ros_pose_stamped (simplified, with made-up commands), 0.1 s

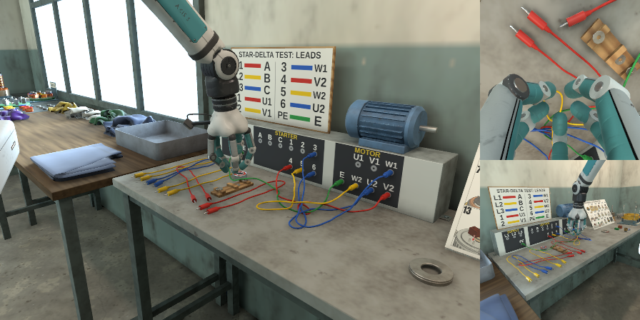R 633 116 115, 13 4 -99, 99 7 13, 27, tips 0 -21 146, 20 -6 146, 12 16 146, -13 18 146, -20 -6 146. Camera 290 -667 403, 40 86 -31, 91 -42 -1
pose: {position: {x: 0.6330, y: 0.1156, z: 0.1148}, orientation: {x: 0.679, y: 0.731, z: 0.058, w: 0.034}}
gripper: {position: 0.0266}
thumb: {thumb_x: 0.0000, thumb_y: -0.0212, thumb_z: 0.1463}
index: {index_x: 0.0205, index_y: -0.0065, index_z: 0.1461}
middle: {middle_x: 0.0120, middle_y: 0.0164, middle_z: 0.1459}
ring: {ring_x: -0.0132, ring_y: 0.0181, ring_z: 0.1462}
little: {little_x: -0.0203, little_y: -0.0064, little_z: 0.1461}

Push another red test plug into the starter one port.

pose: {position: {x: 0.5922, y: 0.1083, z: 0.0951}, orientation: {x: 0.606, y: 0.795, z: 0.013, w: 0.012}}
gripper: {position: 0.0286}
thumb: {thumb_x: 0.0000, thumb_y: -0.0224, thumb_z: 0.1473}
index: {index_x: 0.0213, index_y: -0.0068, index_z: 0.1470}
middle: {middle_x: 0.0134, middle_y: 0.0184, middle_z: 0.1470}
ring: {ring_x: -0.0132, ring_y: 0.0183, ring_z: 0.1470}
little: {little_x: -0.0212, little_y: -0.0067, little_z: 0.1470}
